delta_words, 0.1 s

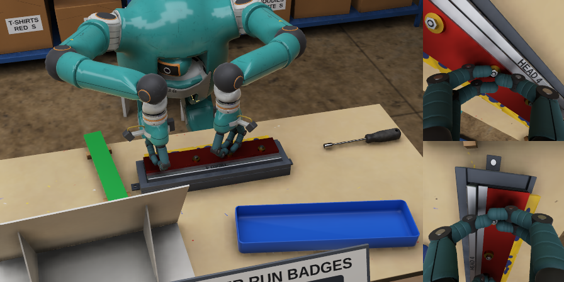R -140 961 1090, 2 100 0, -39 1 92, 0, tips 0 -10 129, 12 1 127, -12 11 131. L 36 961 1138, 0 100 0, -61 0 -79, 0, tips 0 11 129, 12 -10 131, -12 0 126. Base. Camera 1021, 0 63 78, 100 1 0

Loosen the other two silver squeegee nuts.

R right 1 near 2 ccw 27t500513491i500497498m500487493 L right 1 near 3 ccw 28t500488491i500514492m500503498 B500500500
